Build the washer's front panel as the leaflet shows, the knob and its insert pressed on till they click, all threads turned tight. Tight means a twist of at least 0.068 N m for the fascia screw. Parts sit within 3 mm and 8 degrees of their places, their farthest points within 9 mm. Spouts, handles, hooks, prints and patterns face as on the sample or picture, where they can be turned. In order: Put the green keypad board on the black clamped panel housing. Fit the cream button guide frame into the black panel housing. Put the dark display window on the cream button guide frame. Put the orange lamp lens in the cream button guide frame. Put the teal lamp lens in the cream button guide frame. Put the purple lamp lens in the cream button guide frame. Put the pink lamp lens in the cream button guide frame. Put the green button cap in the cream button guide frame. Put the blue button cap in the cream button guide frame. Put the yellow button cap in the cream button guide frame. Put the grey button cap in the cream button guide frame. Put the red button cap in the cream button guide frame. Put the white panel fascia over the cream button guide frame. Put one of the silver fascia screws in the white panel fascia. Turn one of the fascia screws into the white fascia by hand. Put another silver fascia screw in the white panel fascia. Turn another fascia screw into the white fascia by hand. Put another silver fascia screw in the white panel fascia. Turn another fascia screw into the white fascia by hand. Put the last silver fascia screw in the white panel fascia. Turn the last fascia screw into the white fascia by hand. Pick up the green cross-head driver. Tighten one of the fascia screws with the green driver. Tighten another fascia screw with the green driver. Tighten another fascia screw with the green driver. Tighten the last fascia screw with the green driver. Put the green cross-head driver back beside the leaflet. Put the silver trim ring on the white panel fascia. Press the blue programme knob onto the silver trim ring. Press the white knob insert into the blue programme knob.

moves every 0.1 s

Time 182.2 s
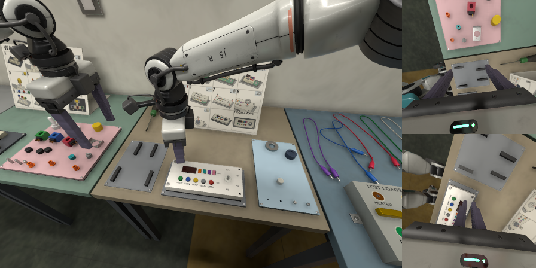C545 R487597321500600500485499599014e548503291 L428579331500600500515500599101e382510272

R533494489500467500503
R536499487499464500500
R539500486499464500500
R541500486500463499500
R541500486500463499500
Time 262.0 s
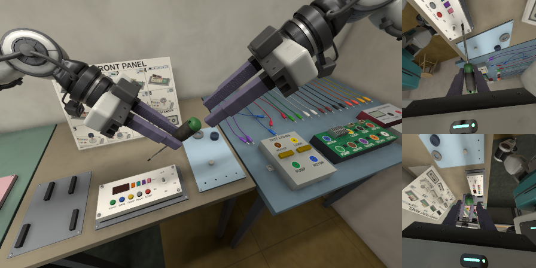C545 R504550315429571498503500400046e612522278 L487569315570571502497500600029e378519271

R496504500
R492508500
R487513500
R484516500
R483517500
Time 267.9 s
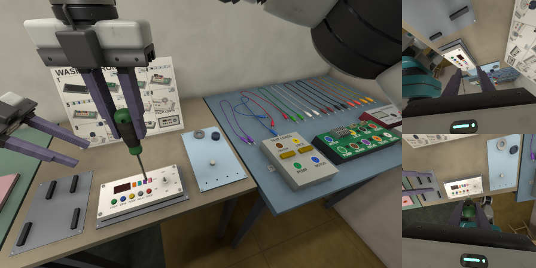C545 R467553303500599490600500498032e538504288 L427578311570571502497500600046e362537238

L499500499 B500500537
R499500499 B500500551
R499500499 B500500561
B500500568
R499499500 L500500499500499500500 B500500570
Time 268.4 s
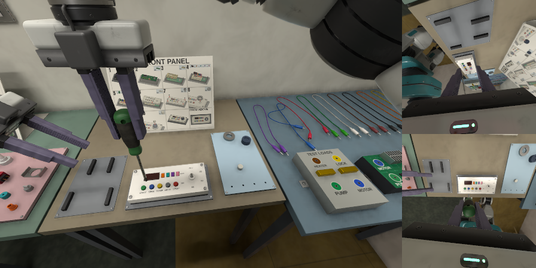C545 R467553303500599490600500498032e537504289 L427578310570571502497500600046e362537236

B500500570
B500500565
B500500557
B500500546
R501500500 B500500533
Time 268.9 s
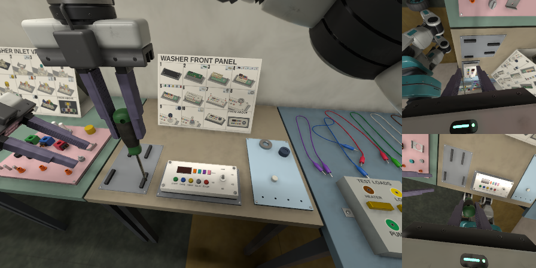C545 R467553303500599490600500498032e538504288 L427578310570571503496500600046e363537237

L501500501500501500500 B500500518
hold
R501500501
hold
L500500500
hold
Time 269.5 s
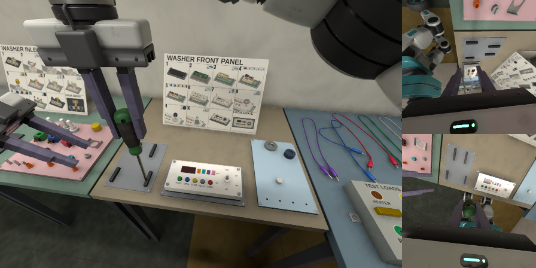C545 R467553303500599490600500498032e537504289 L427578310570571502497500600046e362537236

hold
R506503502502499500500 L505500503500502500500
R513507504504498500500 L512500507500503500500
R521512508506496500500 L523500514500506500500
R524516509507495500500 L530500519500508500500
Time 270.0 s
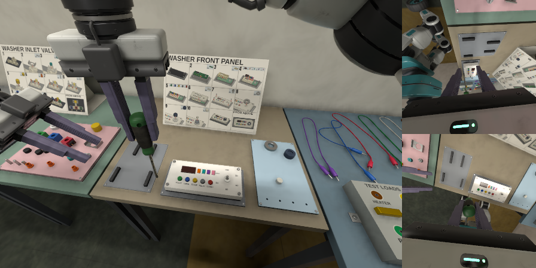C545 R474557305500600497600500503032e544504291 L435578315570571497504500600046e364535243

R520520507505497500500 L530500518500508500500
R513521503 L524500515500507500500
R506517501 L516500511501505499500
R502512500 L510500507
R500505500 L505500503500501500500
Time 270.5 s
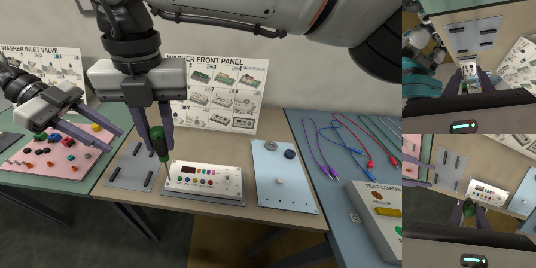C545 R479566307500600500600500504032e552508294 L445578321570571490514500599046e368531258

hold
hold
hold
hold
R499500499500498500500
R499500499500495500500
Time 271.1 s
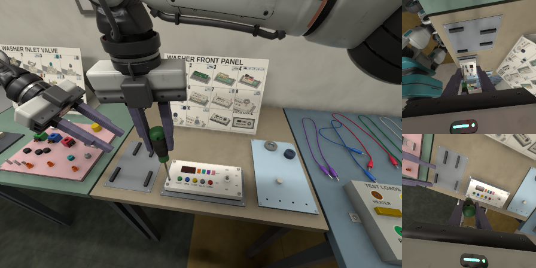C545 R478566306500600500600500507032e552508294 L445578321570571490514500599046e369531259

R499500499500491500500
R498499498500487500500
R498499498500485500500
R498500498500484500500
R498500498500483500500
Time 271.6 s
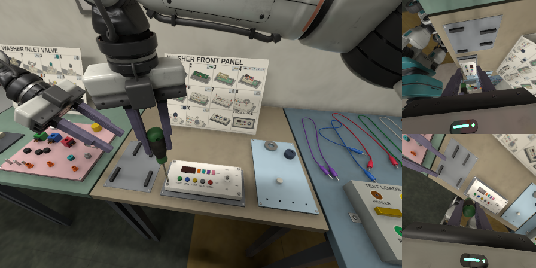C545 R477566306500600500595500532032e551510294 L445578321570571490514500599046e369531259

R498499497500483500500
R499499498500485500500
R499500499500487500500
R499500499500489500500
R499501499500491500500
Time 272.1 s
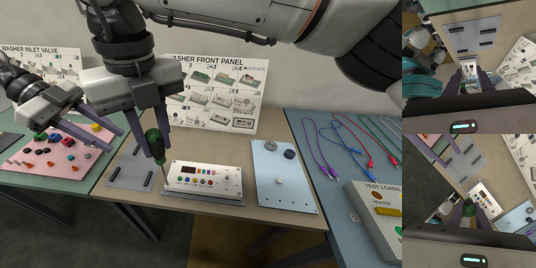C545 R477566305500600500583500555032e550511295 L445578321570571490514500599046e369531259

R499502499500495500500
R499504499500498500500
R499505499
R500505500
R500504499
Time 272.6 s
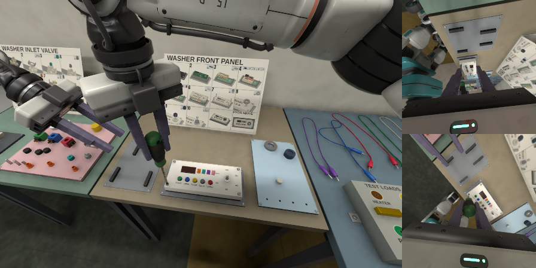C545 R476568305500600501581499558032e550512295 L445578321570571490514500599046e369531259

hold
hold
R500503500499515500500
R500503499499530500500
R500503499499536500500e502492497
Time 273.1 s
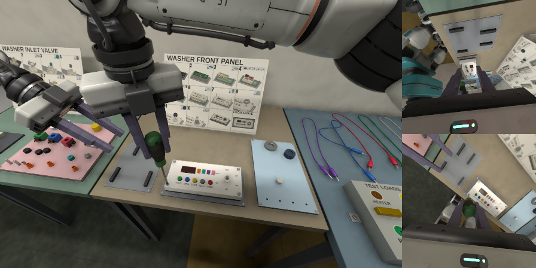C545 R477568305500600501592499539032e550511295 L445578321570571490514500599046e369531259

R501503499499536501500
R501503499499536501500
R500503499499537500500
R500503499499537500500
R500503498499535500500
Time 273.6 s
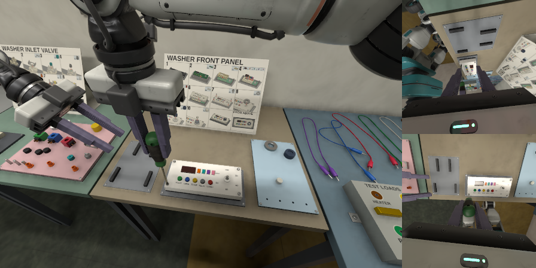C545 R477568304500600501595500469032e551507293 L445578321570571490514500599046e369531259

R500503499499528500500
R500503499499519500500
R500503499499515500500
R500503499499514500500
R500503499499514500500
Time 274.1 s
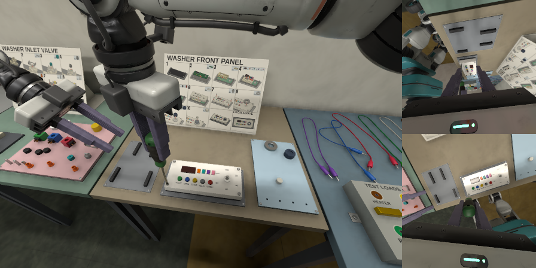C545 R477568304500600501581500442032e551505292 L445578321570571490514500599046e369531259

R500503499499514500500
R500500500500496500500
hold
hold
hold
hold
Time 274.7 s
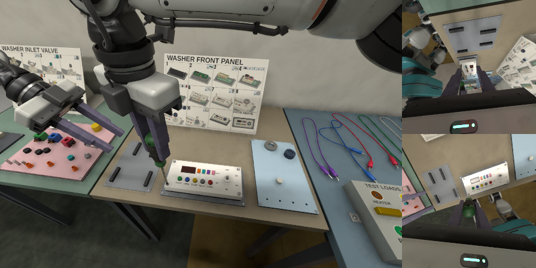C545 R477568304500600501582500443032e551505292 L445578321570571490514500599046e369531259

R500494500
R500488501
R501489504500497500500
R502494508500493500500
R502497510500489500500
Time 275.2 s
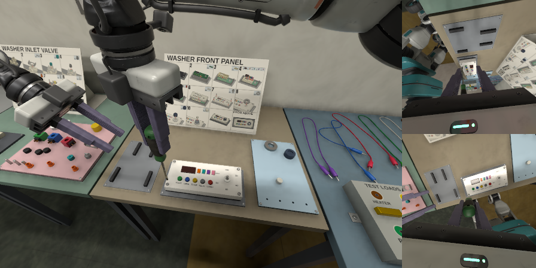C545 R477564306500600501585500447032e551504292 L445578321570571490514500599046e369531259

R502500509500486500500
R503502510500484500500
R504502512500483500500
R503502513500483500500
R503503513500483499500
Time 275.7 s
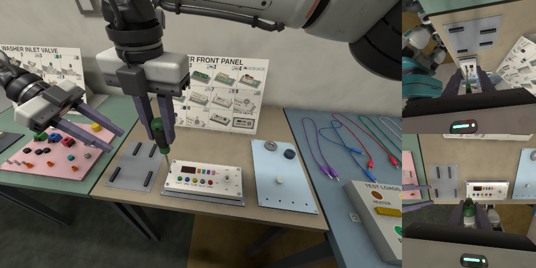C545 R479564312500600500597500474032e551507293 L445578321570571490514500599046e369531259

R503503512500484499500
R503503511500485500500
R503502510500487500500
R502502508500490500500
R501501505500494500500
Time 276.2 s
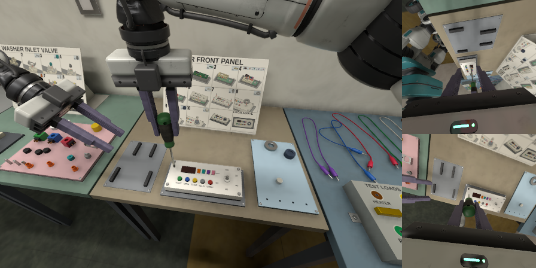C545 R480566318500600500600500500032e551510294 L445578321570571490514500599046e369531259

R501500503501496500500
hold
R500500500
hold
R500500500499500500500
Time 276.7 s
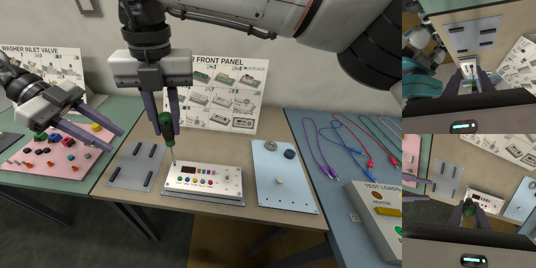C545 R481566318500600501600500504032e551510295 L445578321570571490514500599046e369531259

hold
hold
R499500501500498500500
R499500502500495500500
R499500503500492500500
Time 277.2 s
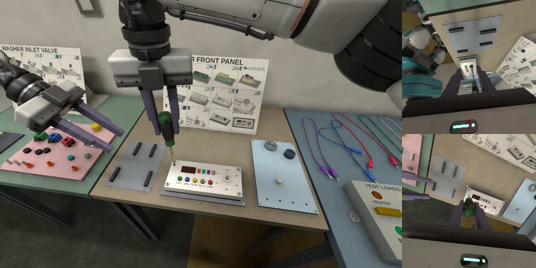C545 R480566319500600500600500509032e550511295 L445578321570571490514500599046e369531259

R499499505500488500500
R499499506500485500500
R498499506501484500500
R498500506501485500500
R498500505500487500500
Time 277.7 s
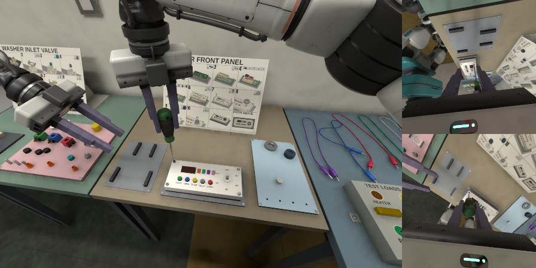C545 R480566322500600500593500536032e548512295 L445578321570571490514500599046e369531259

R499500504500490500500
R499500503500492500500
R499501502
R499504502500498500500
R500506501
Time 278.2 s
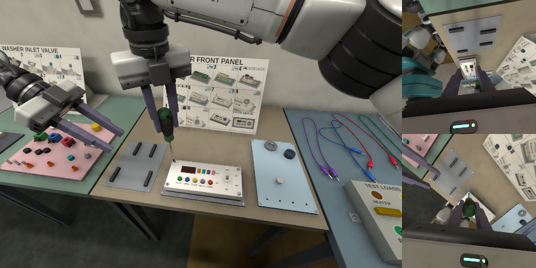C545 R479567323500600500589500545032e547513295 L445578321570571490514500599046e369531259

R500505500
R500504499
hold
hold
R500503500499515500500
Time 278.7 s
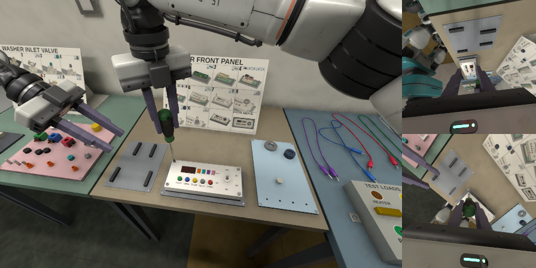C545 R479568324501600501590499543032e547513295 L445578321570571490514500599046e369531259

R500503500499530500500
R500503499500535501500
R501503499500535501500e503495499
R500503500500535501500
R500503500499534500500
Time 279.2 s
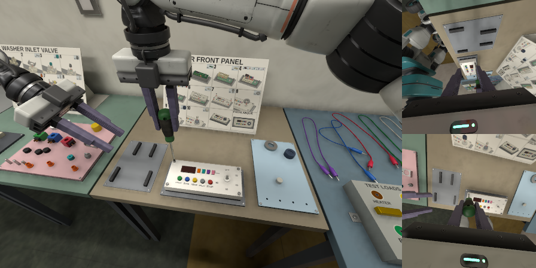C545 R479567324500600501599500488032e548511294 L445578321570571490514500599046e369531259

R500503500499527500500
R500503499500518500500
R500502499500514500500
R500502500499514500500
R500500500500500500500
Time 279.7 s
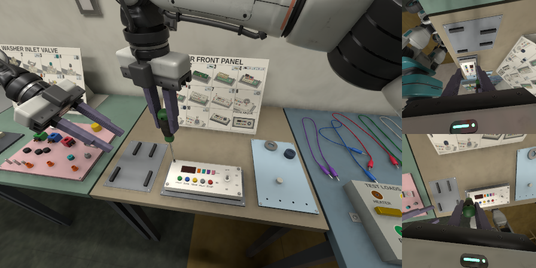C545 R479567323501600501590500456032e547510294 L445578321570571490514500599046e369531259

hold
hold
R500500500500500500500
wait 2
R500496500
R500490500
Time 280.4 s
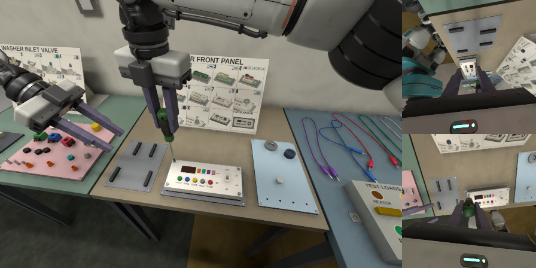C545 R479566323501600501592500460032e548510294 L445578321570571490514500599046e369531259

R507488498500498500500
R517490496500495500500
R530495494499491500500
R541501490499488500500
R548504488499486500500
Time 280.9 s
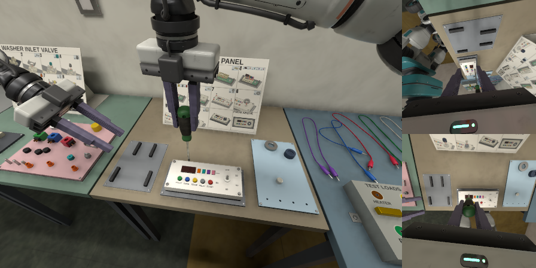C545 R491563320500600501596500472032e561508294 L445578321570571490514500599046e369531259

R549503488499486500500
R548503488499486500500
R546504489499486499500
R540503490499488499500e536504490
R532503492499491499500
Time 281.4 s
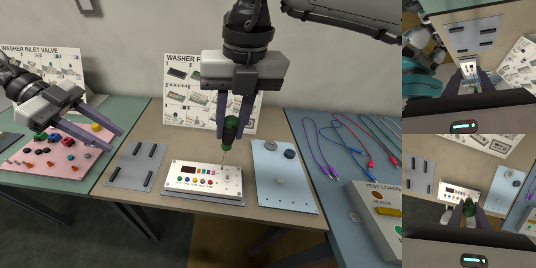C545 R518565314500600501600500499032e587512291 L445578321570571490514500599046e368531259

R522502494499494499500
R514501497499496500500
R507500499
R503500499500499500500
hold
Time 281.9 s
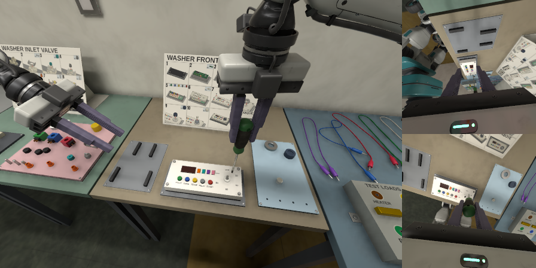C545 R524566312500600500600500505032e593513288 L445578321570571490514500599046e369531259

hold
hold
R500499501500498500500
R502499502500496500500
R504500503500492500500
R506500505500488500500
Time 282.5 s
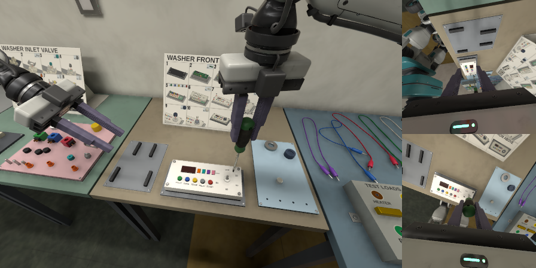C545 R525566313500600500599500514032e594514288 L445578321570571490514500599046e369531259

R507499506500486500500
R507499506500485500500
R506500505500485500500
R506500504500487499500
R504500503500490499500
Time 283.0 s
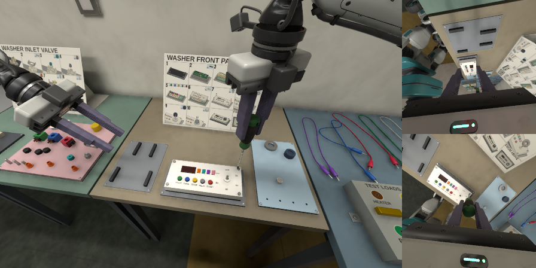C545 R528566316500600500593500537032e595516288 L445578321570571490514500599046e369531259

R503500502500493500500
R502502502500496500500
R501504502500498500500
R500506501
R500506500
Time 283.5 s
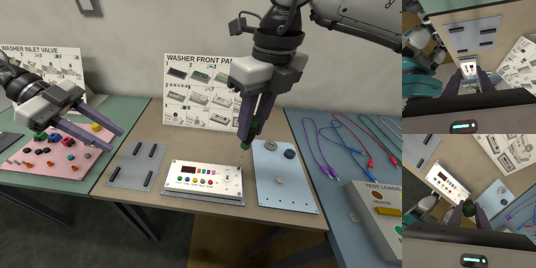C545 R529567317500600500590500544032e596517288 L445578321570571490514500599046e369531259

hold
hold
R501503500500515500500e503496497
R501503500500529500500
R501503500500535500500
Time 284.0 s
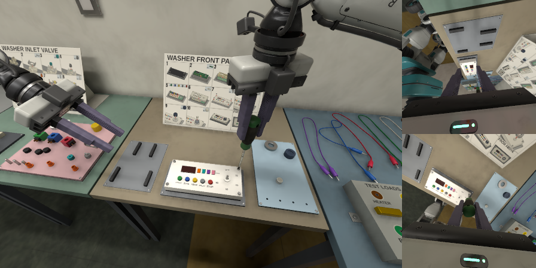C545 R529567317500600500598500519032e596516288 L445578321570571490514500599046e369531259

R500503500500536500500
R501503500500536500500
R501503500500534500500
R501503500500527500500
R500503500500519500500
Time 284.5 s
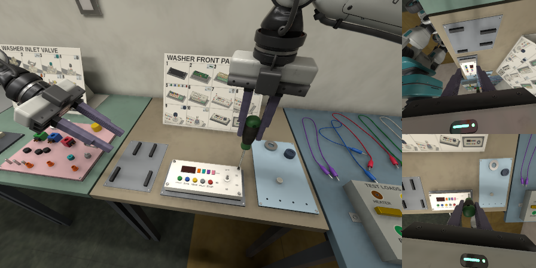C545 R529567317500600500594500465032e597514287 L445578321570571490514500599046e369531259

R500503500500515500500
R500503500500513500500e501496498
R501503500500513500500
R501503500500514500500
R501503501500514500500
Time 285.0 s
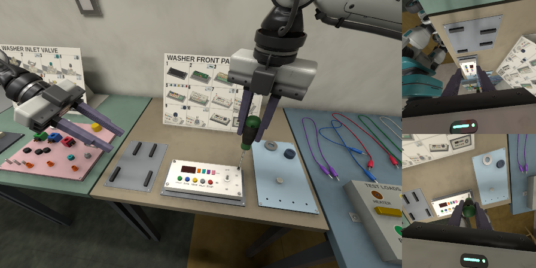C545 R529567317500600500584500446032e597513286 L445578321570571490514500599046e369531259

R501503501500514500500
R500503500500514500500
R500500500500497500500
hold
hold
